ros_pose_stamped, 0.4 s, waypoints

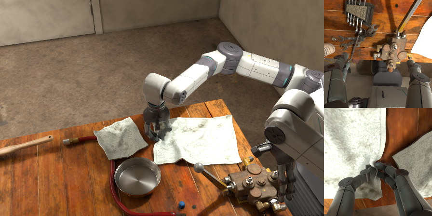R 773 -252 877, 1 0 -100, 99 -15 1, 0, tips 0 -14 144, 12 2 146, -12 2 146. L 550 130 1063, 0 0 -100, 0 -100 0, 126, tips 0 75 145, 12 -74 147, -12 -74 147. Camera 994 623 1853, -20 -71 -68, -96 27 0
right_pose: {position: {x: 0.7728, y: -0.2516, z: 0.8774}, orientation: {x: 0.760, y: 0.650, z: 0.003, w: 0.001}}
right_gripper: {position: 0.0000}
right_thumb: {thumb_x: 0.0000, thumb_y: -0.0139, thumb_z: 0.1443}
right_index: {index_x: 0.0115, index_y: 0.0022, index_z: 0.1463}
right_middle: {middle_x: -0.0115, middle_y: 0.0020, middle_z: 0.1464}
left_pose: {position: {x: 0.5498, y: 0.1296, z: 1.0633}, orientation: {x: -1.000, y: 0.000, z: 0.000, w: 0.001}}
left_gripper: {position: 0.1261}
left_thumb: {thumb_x: 0.0000, thumb_y: 0.0751, thumb_z: 0.1454}
left_index: {index_x: 0.0115, index_y: -0.0740, index_z: 0.1466}
left_middle: {middle_x: -0.0115, middle_y: -0.0740, middle_z: 0.1465}

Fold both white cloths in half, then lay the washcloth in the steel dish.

right_pose: {position: {x: 0.7630, y: -0.2497, z: 0.9006}, orientation: {x: 0.760, y: 0.650, z: 0.003, w: 0.002}}
right_thumb: {thumb_x: 0.0000, thumb_y: 0.0107, thumb_z: 0.1319}
right_index: {index_x: 0.0115, index_y: -0.0172, index_z: 0.1354}
right_middle: {middle_x: -0.0115, middle_y: -0.0174, middle_z: 0.1354}
left_pose: {position: {x: 0.5509, y: 0.1295, z: 1.0627}, orientation: {x: -1.000, y: 0.000, z: 0.000, w: 0.001}}
